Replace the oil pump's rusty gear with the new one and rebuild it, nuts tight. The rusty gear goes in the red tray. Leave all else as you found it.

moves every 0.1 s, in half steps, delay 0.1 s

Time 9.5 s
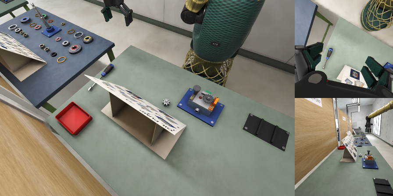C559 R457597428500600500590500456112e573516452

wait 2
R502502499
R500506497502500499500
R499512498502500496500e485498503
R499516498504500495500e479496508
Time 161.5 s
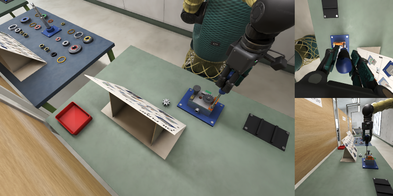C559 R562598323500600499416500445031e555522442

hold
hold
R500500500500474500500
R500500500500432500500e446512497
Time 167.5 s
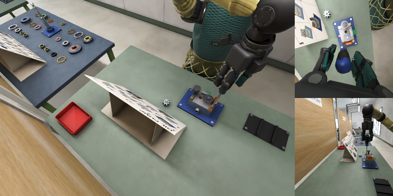C559 R562598323500600500597500525054e510546431

R500500500500604500500e536466516
R501500502500602500500
R500500500500602500500e542466517
R500498500500604500500
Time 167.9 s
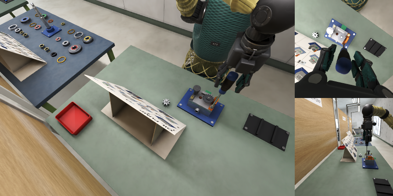C559 R562599323500600500586500449054e518539435

R500498500500604500500e550466515
R501498502500604500500
R500500500500604500500e555468512
R502500499500604500500
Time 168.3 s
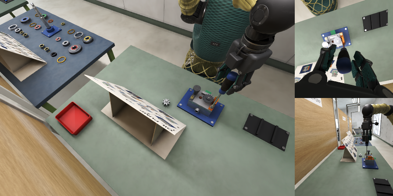C559 R562598323501600500525500403054e529531438

R500500500500600500500e557474511
R501500502496568491500
R500502500491530477500
R496504501485508469500
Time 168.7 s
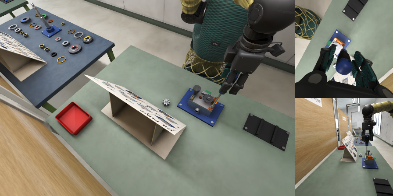C559 R563598323505600497465499406054e539526441

R497506502483502466500
R501502502483502466500e409520531
R501502502483502466500
R498504501483502466500
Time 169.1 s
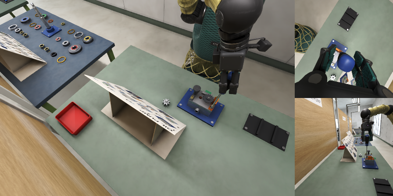C559 R562599323529595485461497408054e523528447

R500504503483502466500
R501502502482500464500
R501502502482500464500
R498504501482502464500e406558523
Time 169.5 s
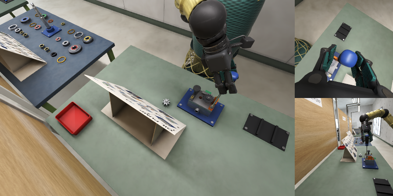C559 R562600323551582473459496409054e505535453

R500502503483502466500
R498500501483502466500
R498500501482502464500
R500502503482502464500
